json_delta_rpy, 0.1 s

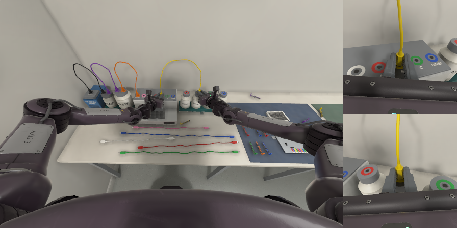R 708 -189 168, 92 32 -24, 33 -95 0, 14. L 703 71 145, 90 -35 -25, -36 -93 0, 14. Base. Head 0 52. Camera 125 0 673, 62 0 -79, 0 -100 0

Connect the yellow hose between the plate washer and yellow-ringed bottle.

{"right": {"position": {"x": 0.8, "y": 0.1, "z": 0.8}, "rotation": {"roll": -0.9, "pitch": 2.5, "yaw": 0.0}, "grip": 0.07}, "left": {"position": {"x": 0.8, "y": -0.1, "z": 0.8}, "rotation": {"roll": 1.3, "pitch": 2.9, "yaw": -0.1}, "grip": 0.07}}
